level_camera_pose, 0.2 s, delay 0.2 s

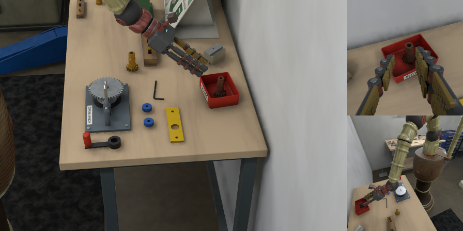R 90 1072 1464, 80 59 -14, -18 0 -98, 38. Camera 1181, 1 66 75, 100 -1 0
R523768616580559486482500402038

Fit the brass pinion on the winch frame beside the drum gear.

R500765625581558493492500400038
